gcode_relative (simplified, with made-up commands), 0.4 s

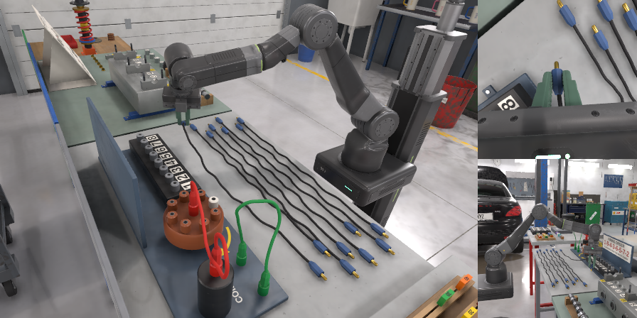R 648 -287 89, -12 -25 -96, -87 49 -1, 14. Base. Camera 1021 575 590, -47 -68 -57, -84 53 6

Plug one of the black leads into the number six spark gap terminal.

G91 G1 X41.6 Y32.4 Z23.7 A18.7 B-10.9 C-20.7 S0.0
